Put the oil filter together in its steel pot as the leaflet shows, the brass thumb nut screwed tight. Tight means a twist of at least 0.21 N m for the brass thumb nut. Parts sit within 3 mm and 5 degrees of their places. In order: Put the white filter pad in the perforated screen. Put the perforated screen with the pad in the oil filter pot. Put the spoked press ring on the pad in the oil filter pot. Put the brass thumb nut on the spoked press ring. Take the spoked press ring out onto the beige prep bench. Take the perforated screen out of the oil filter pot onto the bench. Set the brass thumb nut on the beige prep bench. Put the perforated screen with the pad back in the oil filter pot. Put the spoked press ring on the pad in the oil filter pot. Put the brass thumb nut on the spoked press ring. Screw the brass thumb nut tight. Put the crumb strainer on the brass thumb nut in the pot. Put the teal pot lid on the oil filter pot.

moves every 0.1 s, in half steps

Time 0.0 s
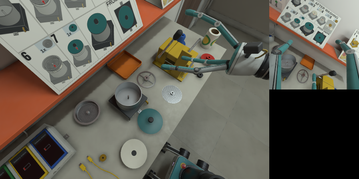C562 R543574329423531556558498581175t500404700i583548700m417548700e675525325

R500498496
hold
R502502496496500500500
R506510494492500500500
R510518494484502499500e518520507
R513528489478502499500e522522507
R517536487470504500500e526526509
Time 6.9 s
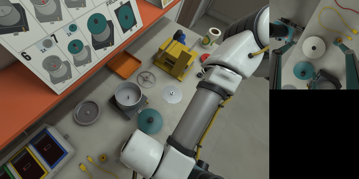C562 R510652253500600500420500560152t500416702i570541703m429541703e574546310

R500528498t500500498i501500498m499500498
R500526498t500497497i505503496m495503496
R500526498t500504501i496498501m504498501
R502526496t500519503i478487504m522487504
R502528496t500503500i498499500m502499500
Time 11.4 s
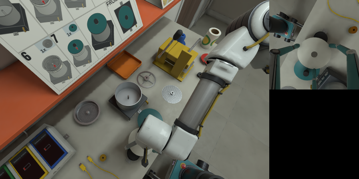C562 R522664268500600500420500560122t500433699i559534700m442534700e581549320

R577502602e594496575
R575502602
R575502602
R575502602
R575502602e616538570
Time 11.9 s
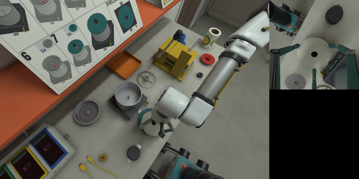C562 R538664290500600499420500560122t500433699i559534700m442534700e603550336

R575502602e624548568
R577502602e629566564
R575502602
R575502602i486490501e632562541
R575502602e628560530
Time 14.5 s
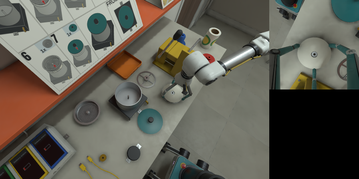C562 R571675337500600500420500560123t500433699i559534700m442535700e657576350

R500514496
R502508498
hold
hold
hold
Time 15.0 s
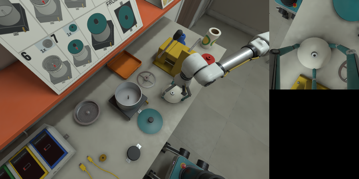C562 R571677337500600500420500560123t500433699i559534700m442535700e657577351

R500498496
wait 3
Rt500508501i489493501m510494501
Rt500503500i496498500m503498500
Rt500499500i501500500m499500500
Rt500499500i501501500m499501500
Rt500498500i502501500m499501500
Rt500498500i502501500m498501500
Rt500495500i504502500m496502500
Ri503501500
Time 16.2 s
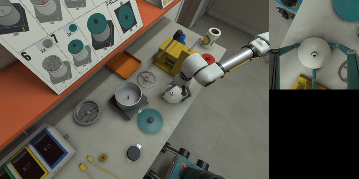C562 R571677336500600500420500560131t500429699i563536700m438537700e657577351

hold
Rm499500500
R500494498
R500482498
R500468498t500503500i498499500m501499500
R500464498t500508500i493497500m506496500
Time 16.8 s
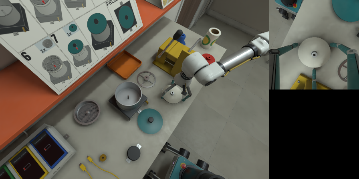C562 R571675337500600500420500560134t500427699i564536700m436537700e658576350

R498472498t500512500i490495500m509494500
Rt500512500i490494500m509494500
R500492498t500512500i490494500m510494500
Rt500512500i490494500m510495500
Rt500512500i490494500m510495500
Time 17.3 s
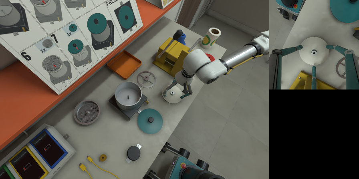C562 R570672337500600500420500560097t500447699i548528700m451528700e658575350

R500498496t500512500i490494500m510494500
Rt500512500i490494500m510494500
R500500496t500512500i490494500m510494500
R500500498t500512500i489494500m511494500
Rt500512500i489494500m511494500
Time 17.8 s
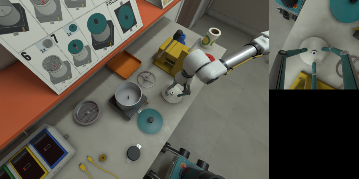C562 R570672336500600500420500560059t500467700i532518700m467519700e658576350

R500500498t500505500i489494500m511494500
Rt500505500i495497500m505497500
Ri496498500m505497500
Rt500505499i495497498m505497498
R502500498t500501500i499499500m502499500
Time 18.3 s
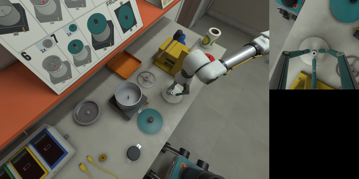C562 R570672337500600500420500560035t500477699i520512699m479512699e658576350

hold
hold
hold
R500498496
R500500496
hold
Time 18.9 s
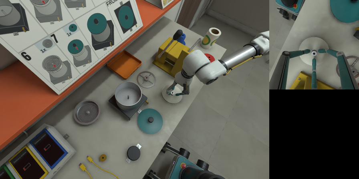C562 R570673337500600500420500560035t500476699i521512700m479512700e658576350

hold
hold
hold
R502500498
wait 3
R500500498
R500502496
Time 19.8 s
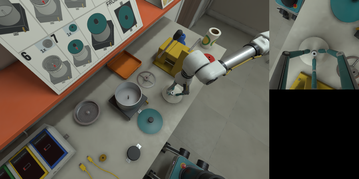C562 R570673337500600500420500560035t500476699i521512700m479512700e658576350

R500504496
R500504496
R500506498
R500506498
hold
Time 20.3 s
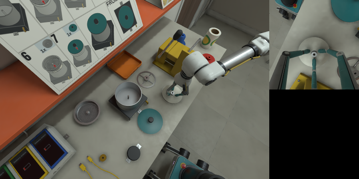C562 R570675337500600500420500560035t500476699i521512700m479512700e657576351

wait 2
R500500498
Rt500503500i497499500m503498500
Rt500505500i495497500m505497500
Rt500505500
Rt500505500i495497500m505497500
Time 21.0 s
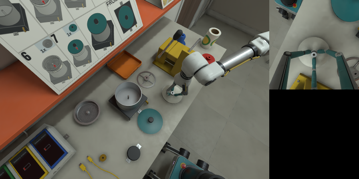C562 R570676337500600500420500560026t500481699i517510700m482510700e657577351

Rt500505500i495497500m505497500
R502500496t500505500i495497500m505497500
Rt500501500i495497500m505497500
Ri499500499m506497499
Rt500500499m507497499
Rm507496499
Ri499500500
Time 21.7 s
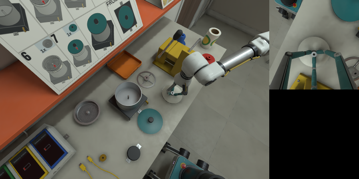C562 R570675337500600501420500560019t500484699i514508700m487508700e657577351

Rt500503499i496498499m504498498
Rt500508498i490494496m510494496
Rt500513496i483490493m516490493
R502496496t500514496i482490493m518489493
R502482496i483490493
R502464498t500512496
R500436498
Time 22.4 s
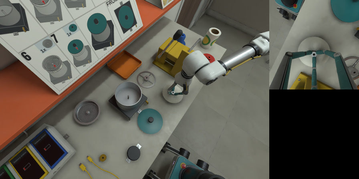C562 R571673337500600500420500560016t500486699i512507699m488507700e658576350

R500416498e516472493
R498392496
R494378496
R480374493
R459384488
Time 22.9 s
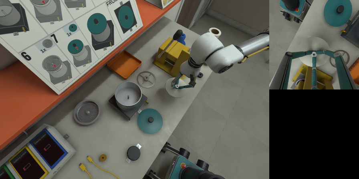C562 R569650336499600500420499560016t500486699i512507699m488507700e660570349

R427406480
R401430473e402444497
R384456470e383446492
R376472468
R374482466
